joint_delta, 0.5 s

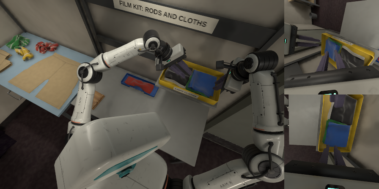R joints 133 33 -100 62 110 -101 -60, 556 -255 439, 30 7 -95, 95 0 30, 20. L joints 125 13 -89 63 -53 69 -102, 537 -96 466, 26 -66 -71, -26 66 -70, 25. Torso joints 326. Base. Camera 79 -79 973, 44 22 -87, 44 -90 -1

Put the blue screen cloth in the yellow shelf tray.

R511512506519501494510512 L513512502519497516495514 B500500500
